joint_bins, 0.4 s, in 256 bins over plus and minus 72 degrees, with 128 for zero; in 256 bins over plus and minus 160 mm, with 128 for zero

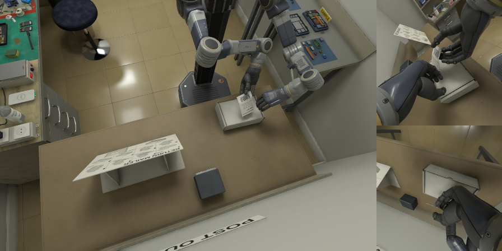R joints -8 92 -103 90 50 -106 -62, 501 -2 181, 92 -39 -4, -6 -4 -100, 19, tips 15 30 124, 21 64 125, 4 64 126, -13 63 121, -27 66 109. L joints 21 63 -41 65 77 -98 -58, 549 93 144, -3 -4 -100, -2 100 -4, 22, tips 15 -29 125, 21 -65 125, 4 -66 125, -13 -66 122, -28 -68 109. Torso joints 589. Base. Camera 905 -390 983, -34 9 -94, 19 98 3

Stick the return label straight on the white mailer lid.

128 128 128 128 128 128 128 49 128 128 128 128 128 128 128 128 128 128 128 128 128 128 128 128 128 128 128 128 128 128 59 128 128 128 128 128 128 128 128 128 128 128 128 128 128 128 128 131 143 125
